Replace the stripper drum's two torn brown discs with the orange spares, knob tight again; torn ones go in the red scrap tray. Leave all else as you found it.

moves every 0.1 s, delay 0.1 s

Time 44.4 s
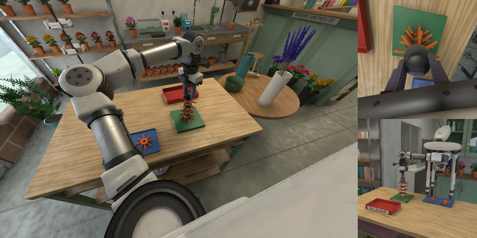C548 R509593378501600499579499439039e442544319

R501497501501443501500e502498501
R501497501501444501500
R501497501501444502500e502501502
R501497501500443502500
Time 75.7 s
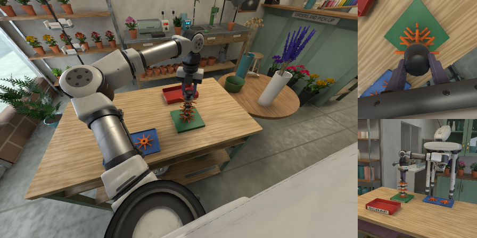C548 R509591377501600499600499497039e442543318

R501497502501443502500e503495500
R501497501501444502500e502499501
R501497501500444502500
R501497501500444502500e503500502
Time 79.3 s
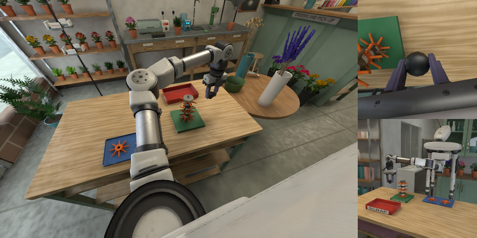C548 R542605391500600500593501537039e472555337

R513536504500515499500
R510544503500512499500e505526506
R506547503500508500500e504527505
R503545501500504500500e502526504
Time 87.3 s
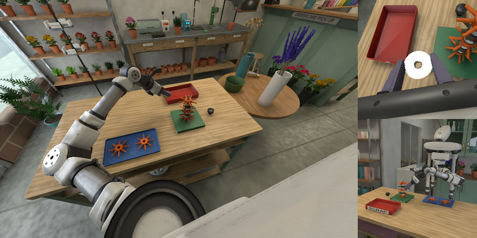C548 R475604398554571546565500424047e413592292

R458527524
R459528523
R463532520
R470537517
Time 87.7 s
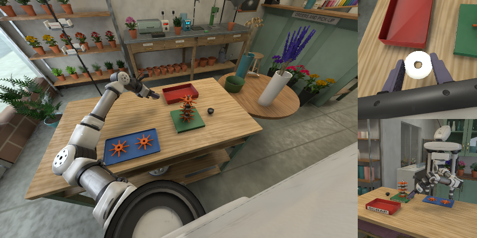C548 R457616407554571546565500424047e416597294

R481540511
R491540505
R497531501
R500519500
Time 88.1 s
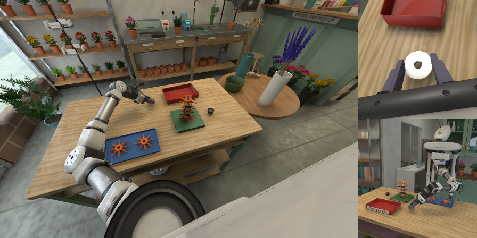C548 R450633411554571546565500424047e418603295

R500508500
hold
R500500500
hold
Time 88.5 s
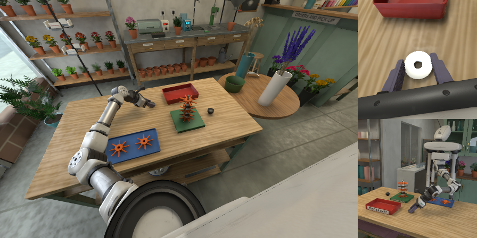C548 R450636411554571546565500424047e419604295

R500500500500500500523
hold
hold
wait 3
R500498500
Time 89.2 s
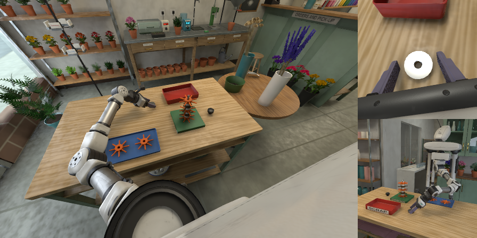C548 R450636411554571546565500424070e419604295

R500488500
R501476500
R502461499e497485503
R504452498
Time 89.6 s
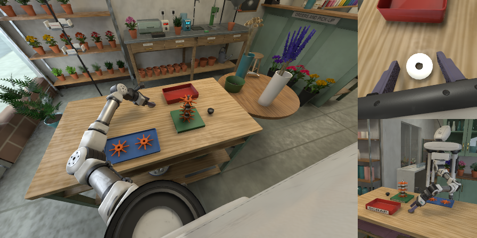C548 R450629411553571546565500424070e418600296

R508448496
R512449493
R517451490
R523454487500500500485
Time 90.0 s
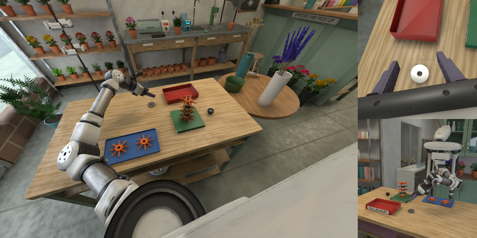C548 R454608409553571546565500424070e415591296

R530460484
R535465481
R539473478
R542479476
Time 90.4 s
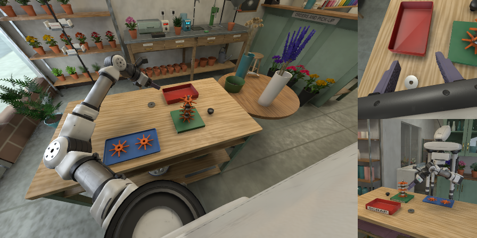C548 R467591402553571546565501424055e414583295

R544486476
R546491475
R547497474
R546499474
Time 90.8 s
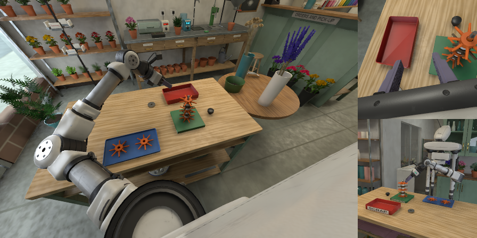C548 R486586392553571546565500424055e413580294

R546501474
R545501475
R537501480
R526501485
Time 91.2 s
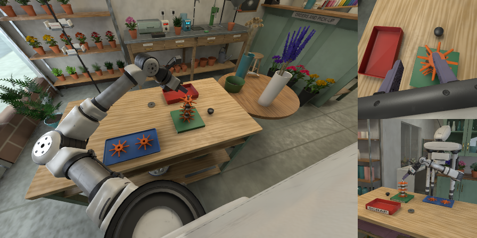C548 R505586382553571546565500424055e414577296

R514500492
R505500497
hold
hold
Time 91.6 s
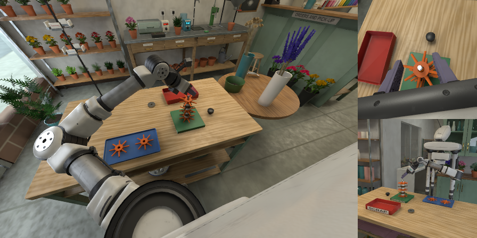C548 R511586379554571546565500424055e415576297

hold
hold
hold
R499500501
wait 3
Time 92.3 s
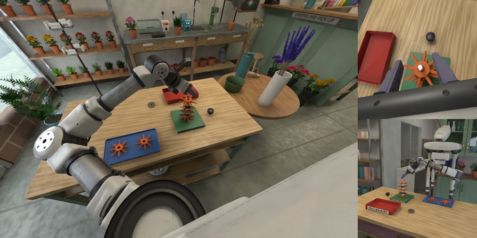C548 R510586379554571546565500424055e415576297

R500513499
R500525499
R499528500
R500523500
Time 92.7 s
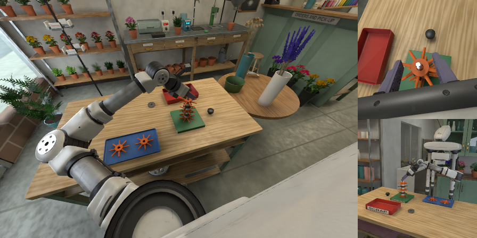C548 R510594379554571546565500424055e414580296

R500514499
hold
hold
R500500501500500500460
R500500501500500500460
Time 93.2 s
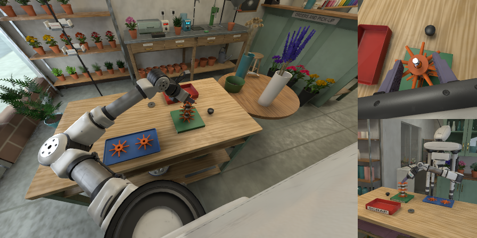C548 R510598379554571546565500424055e414582295

R500500500500500500460
hold
R500500500500500500460
R500500500500500500465
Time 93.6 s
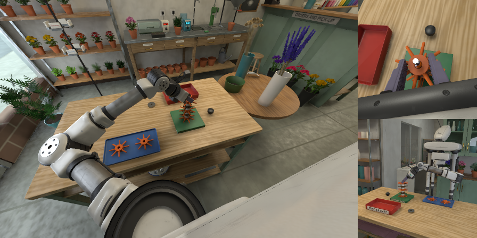C548 R510598379554571546565500424034e414582295

hold
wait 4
R500488500
R500476500
R500467500
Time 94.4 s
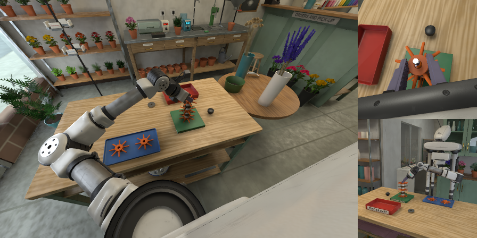C548 R510595379554571546565500424034e414579296

R498466501
R492475503
R483489504
R470503508
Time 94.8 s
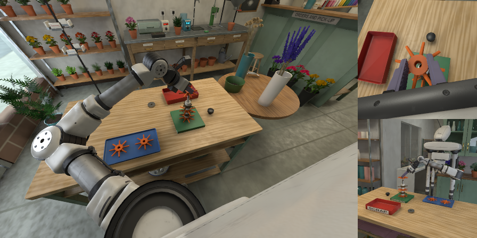C548 R508583380554571546565500424034e414575296

R460513511e492522485
R455519512e492525483
R455521512
R456525511500500500500
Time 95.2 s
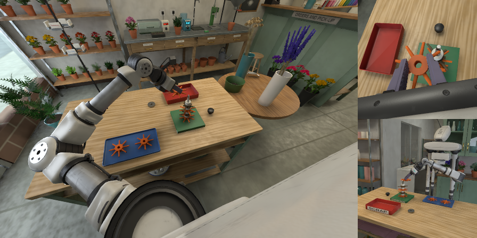C548 R491588384554571546565500424034e411583289

R459529510
R465534510
R470537509
R475540507
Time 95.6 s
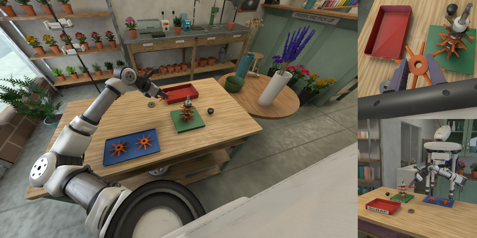C548 R473604388554571546565500424034e410593283

R480542505
R486544503
R491544502
R495542501
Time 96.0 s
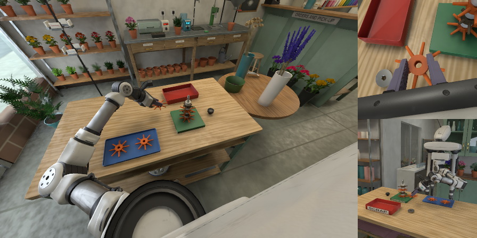C548 R467622390554571546565500424034e411603279

R497538501
R499528500
R500518500
R500508500
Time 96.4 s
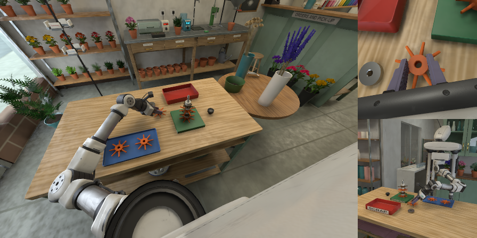C548 R466634390554571546565500424034e413609277

hold
hold
R500501500500500500521
hold
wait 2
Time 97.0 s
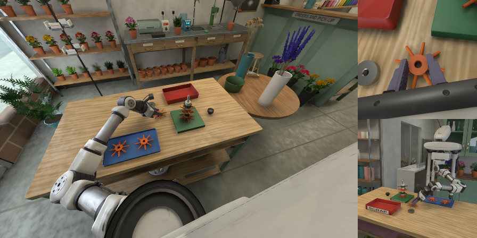C548 R466635390554571546565500424036e413610277

hold
hold
R500494500
R500483500
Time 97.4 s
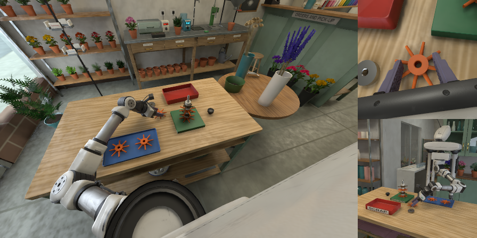C548 R466635390554571546565500424055e413609277

R502470500
R504459499
R508453498
R512451497
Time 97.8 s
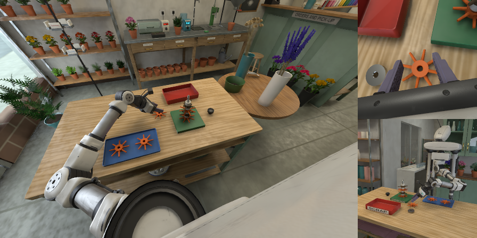C548 R467621389554571546565500424055e410601280

R519454495500500500493
R525457493
R531462492
R536467491
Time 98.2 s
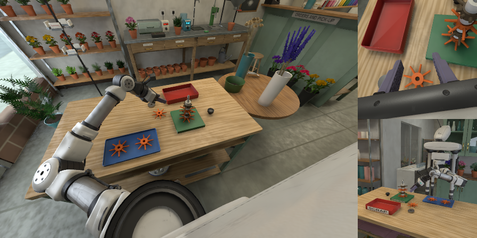C548 R476602387554571546565500424055e409590284

R541473490e504484515
R544479489
R546483488
R546485488
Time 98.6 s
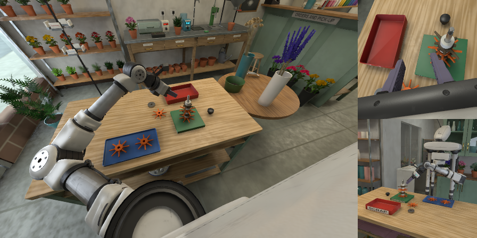C548 R493591383554571546565500424048e412583291

R541488489
R532492492
R520495495
hold
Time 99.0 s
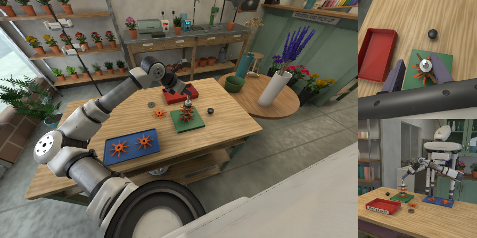C548 R509587379554571546565500424048e415577297

R502499499
hold
hold
R499509500
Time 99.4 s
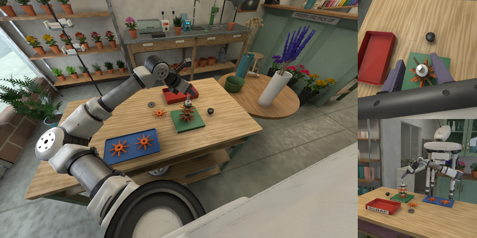C548 R510587379554571546565500424048e415577298

R499519500
R499530500
R500534500
R500529500
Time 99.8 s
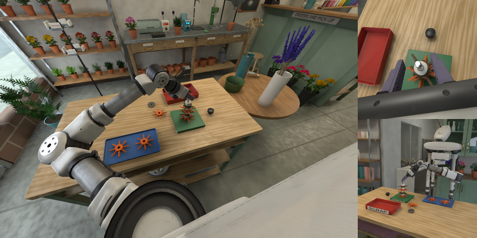C548 R510597379554571546565500424048e414583296

R500520500
R500510500
hold
hold
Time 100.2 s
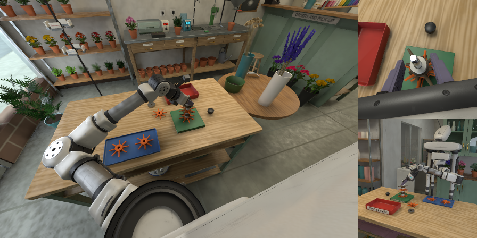C548 R510603379554571546565500424048e414586295

R500500499500500500460
R500500500500500500460
R500500500500500500460
R500500500500500500460
hold
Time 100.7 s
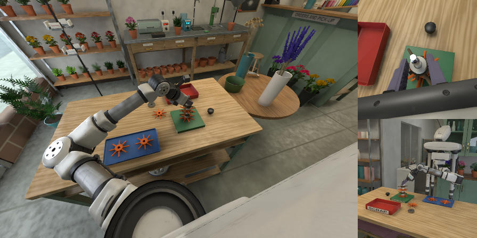C548 R510603379554571546565500424027e414586295

hold
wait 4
R500488500
R500475500
R500463500
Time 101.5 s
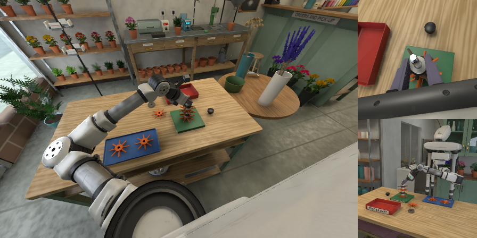C548 R510600379554571546565500424027e414583295

R501459500
R504466500
R510479500
R522497500
